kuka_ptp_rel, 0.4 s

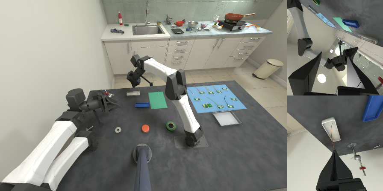R joints 36 46 49 61 63 -45, 458 52 895, 3 58 -81, -100 5 0, 1. L joints 4 -56 158 6 33 8, 242 141 965, 45 -87 -18, 77 48 -41, 75. Camera -84 -3 1440, 63 -3 -77, -4 -100 0

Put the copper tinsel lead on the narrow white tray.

R: PTP_REL {A1 3.09, A2 3.18, A3 1.18, A4 -7.41, A5 1.36, A6 3.31}
R: GRIP(0.0)
